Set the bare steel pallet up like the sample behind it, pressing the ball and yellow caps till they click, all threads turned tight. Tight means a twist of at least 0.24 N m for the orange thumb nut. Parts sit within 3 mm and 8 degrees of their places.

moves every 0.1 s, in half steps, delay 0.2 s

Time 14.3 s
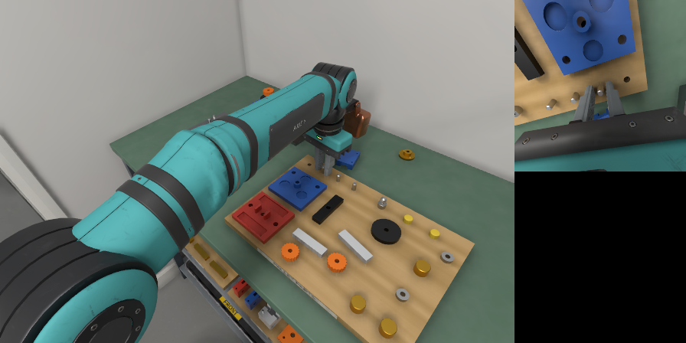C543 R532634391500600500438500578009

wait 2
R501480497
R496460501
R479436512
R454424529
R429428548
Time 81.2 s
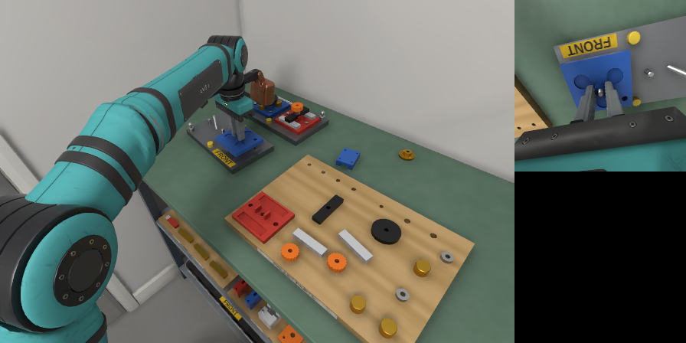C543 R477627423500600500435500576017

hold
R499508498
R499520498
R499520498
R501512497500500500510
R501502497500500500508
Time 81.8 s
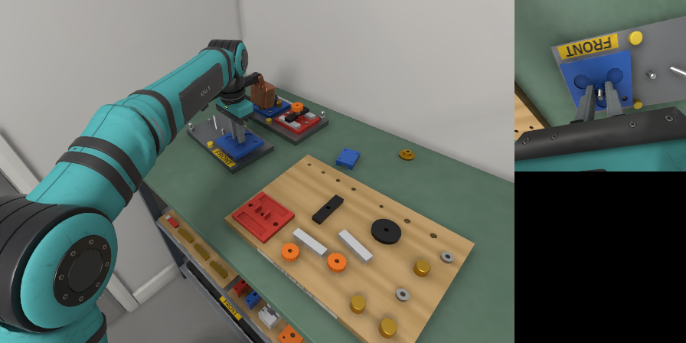C543 R477629423500600500435500576017

R501498497
hold
hold
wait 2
R499480496
R499458496
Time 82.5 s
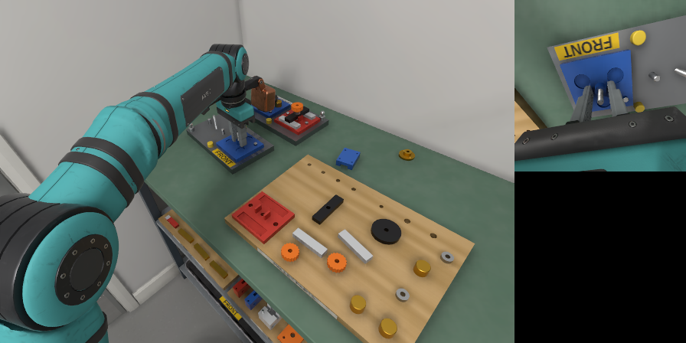C543 R477631423500600500435500576025

R499424496
R502402489502498499520
R509396460
R517406426500496500500
R525434394
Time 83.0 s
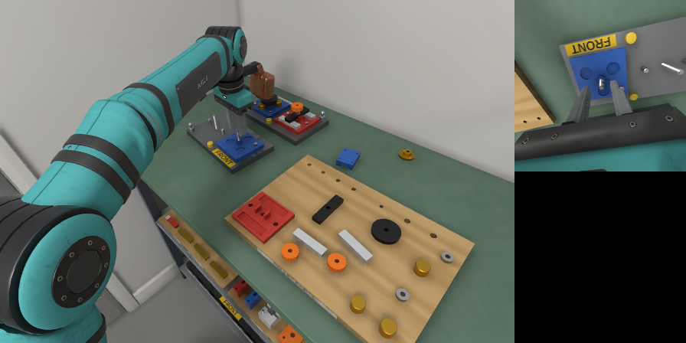C543 R477619422500600500435500576044

R527460376500496500500
R530486366
R531500363500498500500
R532514365500496500500
R530522366
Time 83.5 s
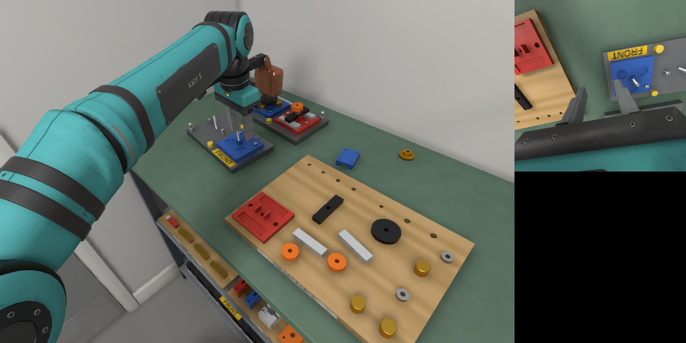C543 R484609396500600501433500575045

R531530368
R530536369499498498500
R528546377499496498500
R526550388
R519550414
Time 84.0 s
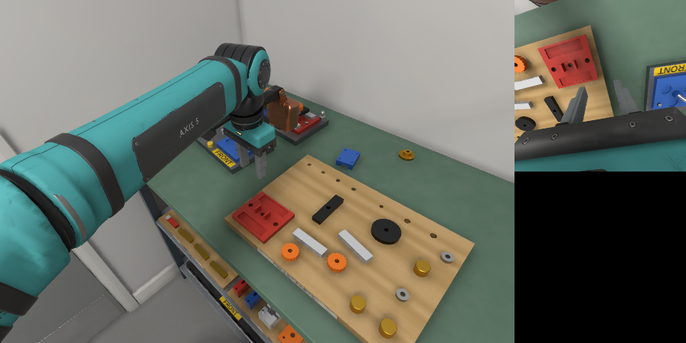C543 R490615370500600501432499573045

R514544442500498500500
R506530469
hold
hold
hold
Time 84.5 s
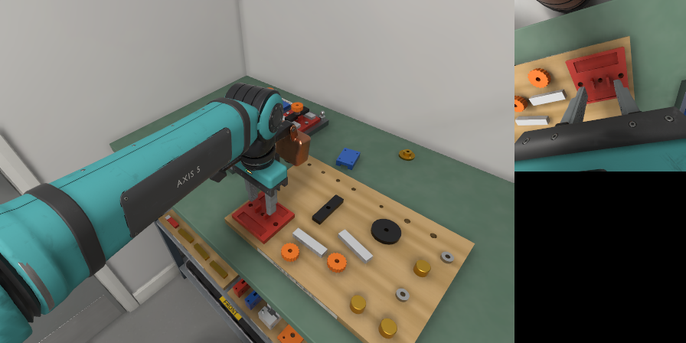C543 R493625356500600501430499572045

hold
R499514498
R499528498
R499534498
R499528498
R499516498
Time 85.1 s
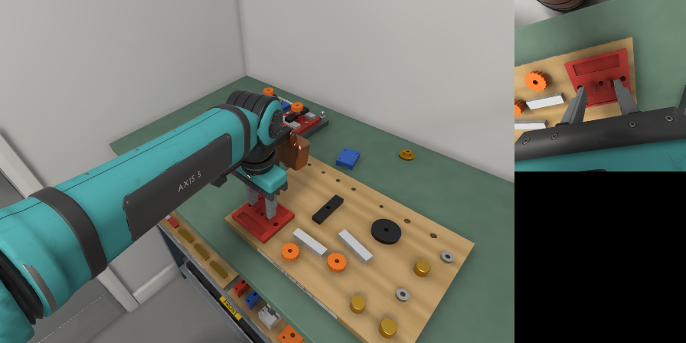C543 R493628356500600500430500572045

hold
hold
R501498497500500500460
R501498497500500500460
R499498498500500500460
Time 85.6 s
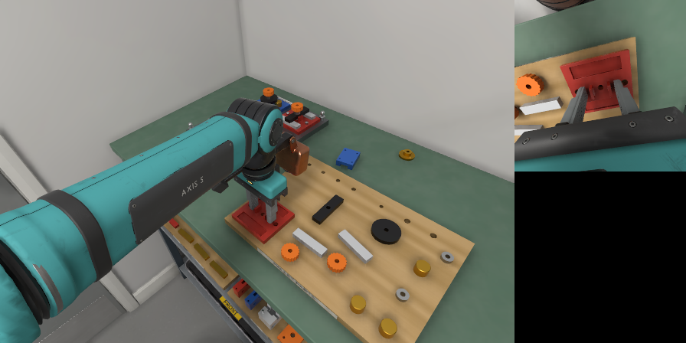C543 R493631356500600500430500572042

R499498498500500500490
R499498498500500500490
R499498498500500500490
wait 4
R497482502
R495464513
R482448541
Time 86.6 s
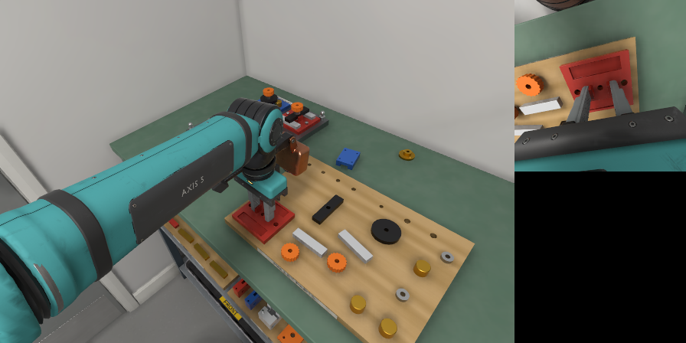C543 R493631356500600500431500572033

R470442573500502500500
R459446603
R453454616500504500500
R450460623
R449464624500504500500
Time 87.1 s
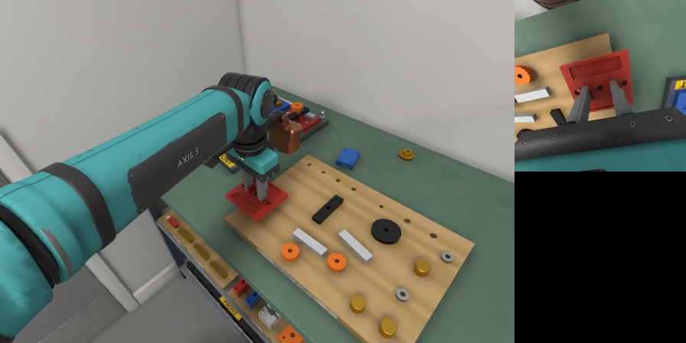C543 R489622367500600500431500572033

R448468627
R448474627501504502500
R447476628503504501500
R448480630503504501500
R448482630502504499500
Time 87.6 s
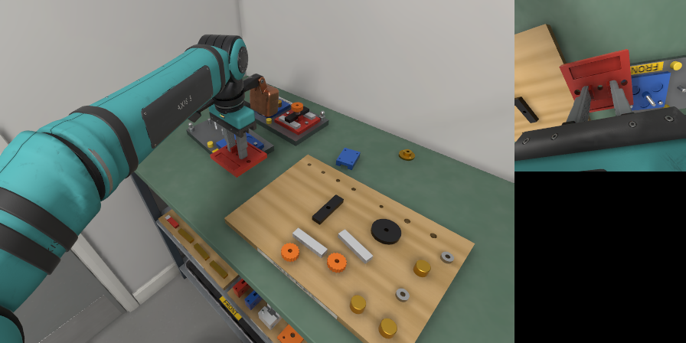C543 R478615395500600499433501574033

R448486630500504500500
R449490628501504502500
R448494627501504502500
R450502623501504502500
R452510615500504500500
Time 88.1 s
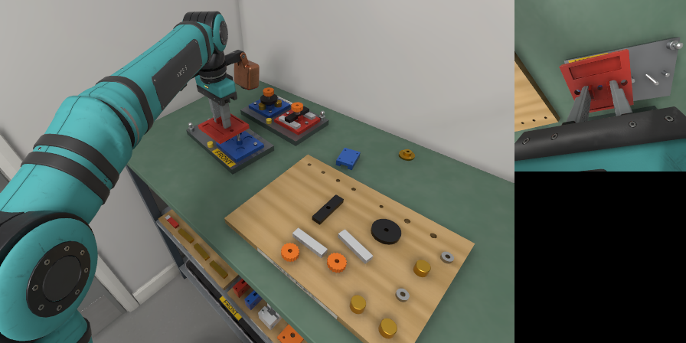C543 R467612423500600500435501576033

R462520591500504500500
R474524561
R486516529
R494506509
hold
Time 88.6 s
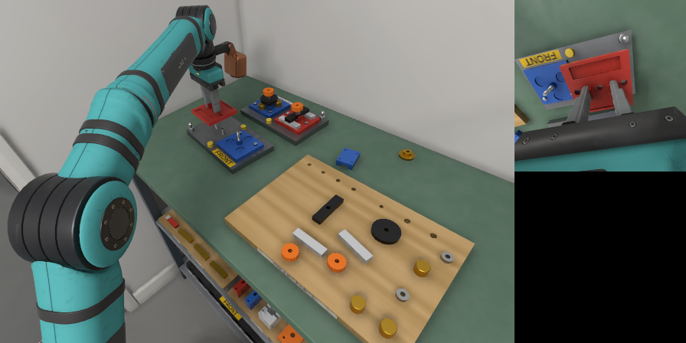C543 R458616446500600499437501578033

hold
R499498498
R499502498
R499508498
R501510497
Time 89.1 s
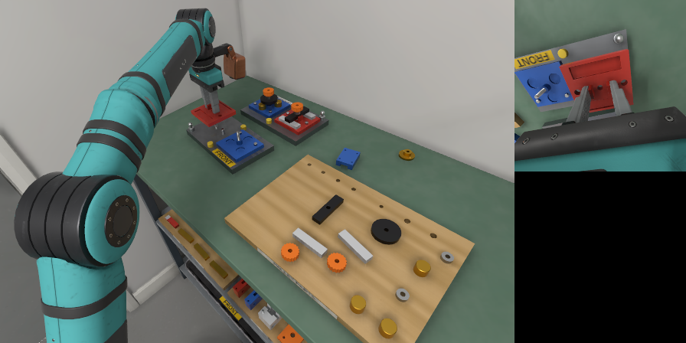C543 R457618448500600500437500578033

R501506497
R499502496
hold
hold
hold
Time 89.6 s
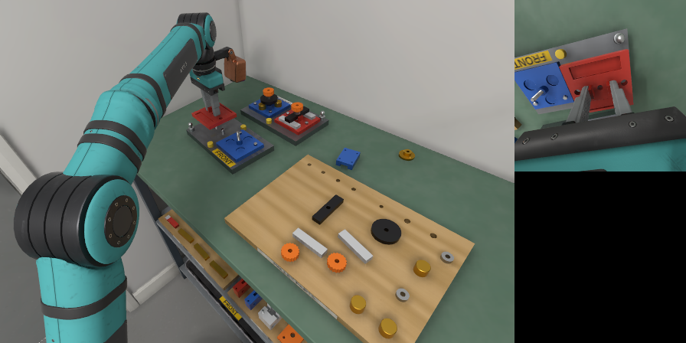C543 R457620448500600500437500578033

R499506498
R501518497
R501526497
R501528497
R498524497
R498518497
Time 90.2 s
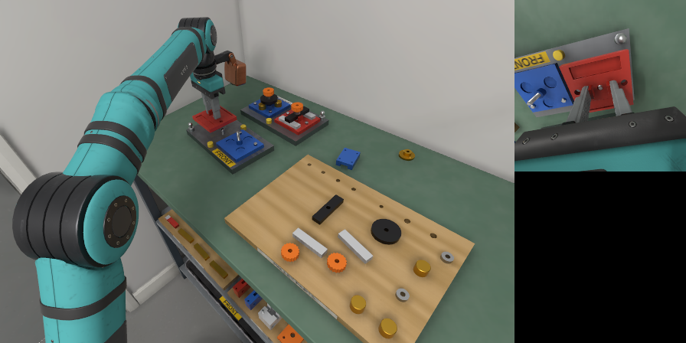C543 R457623448500600500437500578033

R499508498
hold
hold
hold
hold
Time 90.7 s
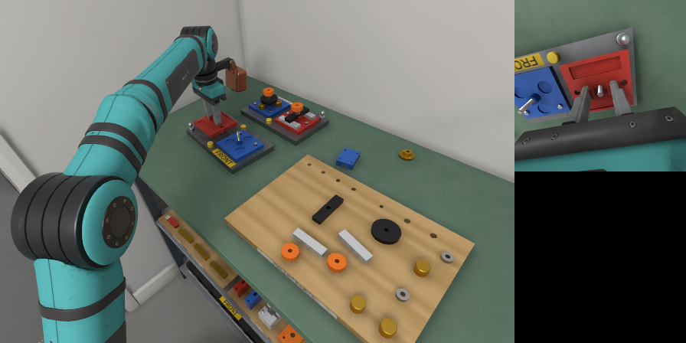C543 R457628448500600500437500578033

R501508497
R501518497
R501520497
R499510498502502499510
R498502497502502499507
R498498497
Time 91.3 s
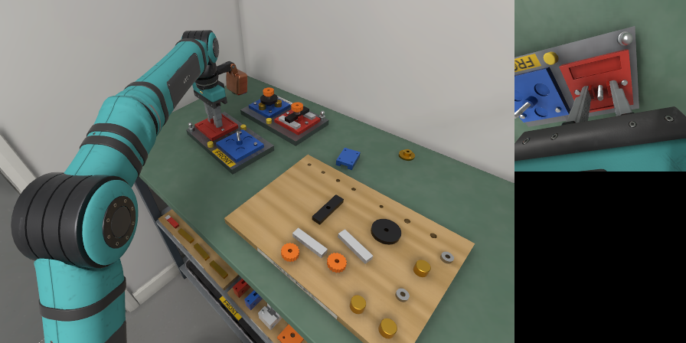C543 R457631448500600500438500578035

hold
hold
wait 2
R501478497
R502456496
R503424491
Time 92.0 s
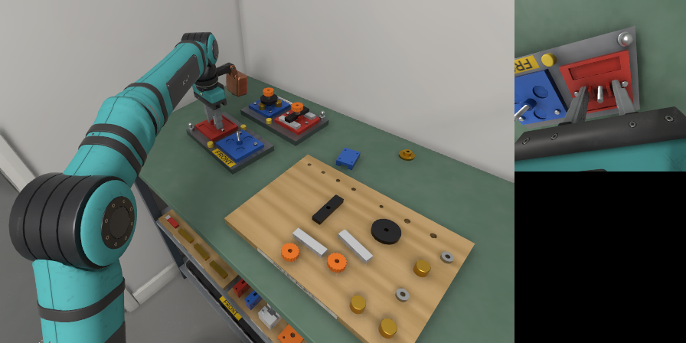C543 R457631448500600500438500579040

R510406479500500500497
R526412446500502500500
R544430412
R558454386
R565468374500502500500
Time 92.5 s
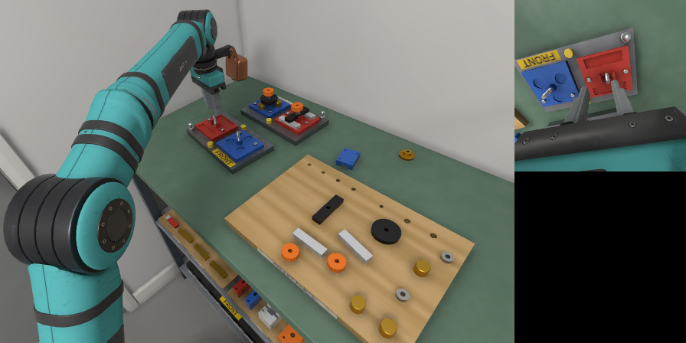C543 R461615441500600500439500579037

R566480373500504500500
R566486373500504500500
R565488371
R565490371500502500500
R565492371500504500500
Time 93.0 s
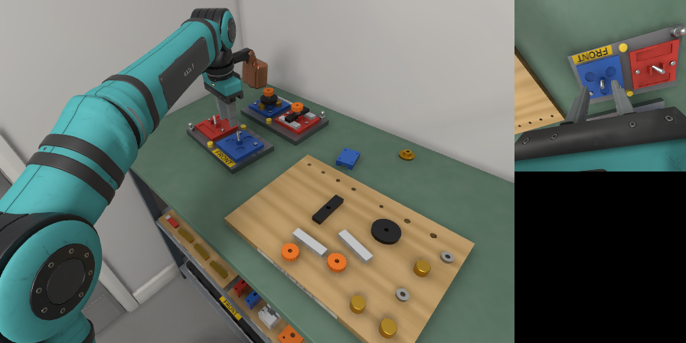C543 R474611417500600500440500580037

R566496373
R568498372499504498500
R568500372
R567500370499502498500
R565502371499502498500
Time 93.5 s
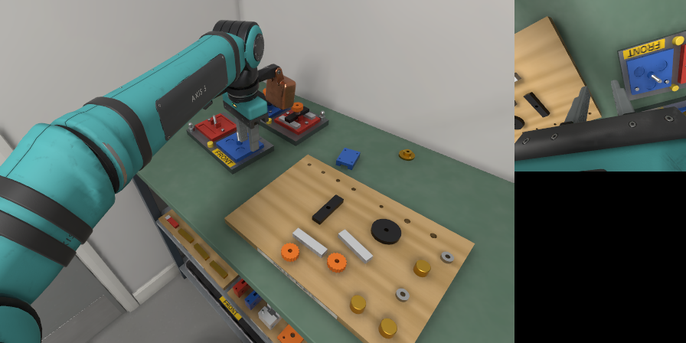C543 R488610390500600501442499582037

R565502371500504500500
R566504373
R568506372
R568508372499502498500
R566510373499504498500
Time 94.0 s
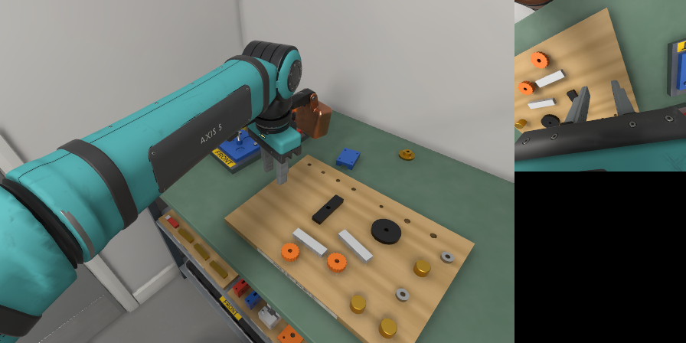C543 R503611363499600501444499583037

R566512373
R566514373
R566516373499502498500
R566520373499504498500
R566524376
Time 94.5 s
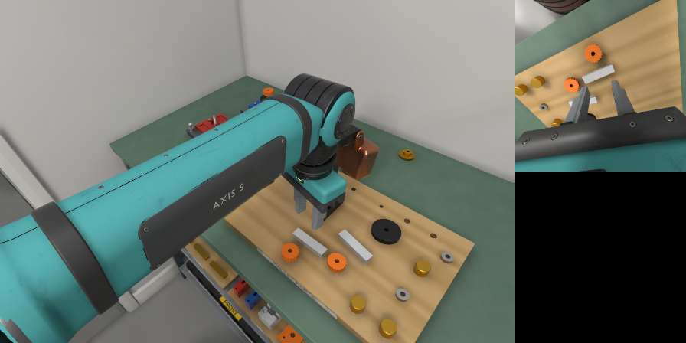C543 R519615333499600501446499584037

R562530381
R559536390497502499500
R545540414
R530540441499502498500
R516528470499502498500
